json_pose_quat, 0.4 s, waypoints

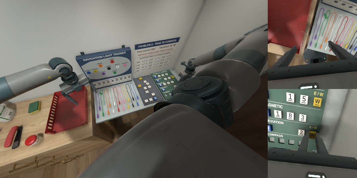R 213 -782 48, 0 0 -100, -41 -91 0, 25. L 560 -21 222, 0 0 -100, 0 -100 0, 128. Base. Camera 109 -53 750, 43 -39 -81, -67 -74 0
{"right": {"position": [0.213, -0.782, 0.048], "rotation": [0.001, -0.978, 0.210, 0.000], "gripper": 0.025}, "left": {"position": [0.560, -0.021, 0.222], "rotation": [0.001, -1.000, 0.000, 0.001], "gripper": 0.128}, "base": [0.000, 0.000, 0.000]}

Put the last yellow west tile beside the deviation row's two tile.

{"right": {"position": [0.212, -0.781, 0.040], "gripper": 0.000}, "left": {"rotation": [0.001, -1.000, 0.000, 0.000]}, "base": [0.000, 0.000, 0.001]}
